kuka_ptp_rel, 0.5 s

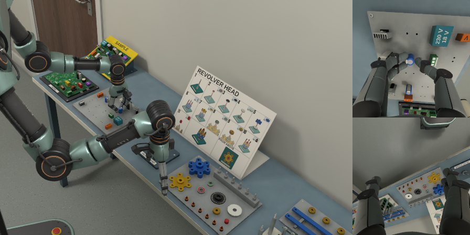R joints 21 21 93 22 -114 -89, 509 -358 243, 0 0 -100, 0 100 0, 126, tips 0 -75 146, 12 74 147, -12 74 147. L joints 17 2 63 1 -78 25, 511 257 28, 4 2 -100, -90 -43 -4, 14, tips 0 16 146, 12 -15 147, -12 -15 147. Torso joints 926. Base. Camera 229 -1244 1245, 27 72 -64, 95 -30 6

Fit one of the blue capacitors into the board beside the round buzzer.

R: PTP_REL {A1 0.06, A2 -0.05, A3 -0.08, A4 -0.06, A5 0.01, A6 -0.04}
L: PTP_REL {A1 0.06, A2 0.05, A3 -0.34, A4 0.05, A5 0.26, A6 -0.03}
L: GRIP(0.0)
L: SET_thumb({thumb_x 0.0, thumb_y -7.6, thumb_z -3.2})
L: SET_index({index_x 0.0, index_y 6.0, index_z -2.5})
L: SET_middle({middle_x 0.0, middle_y 6.1, middle_z -2.2})
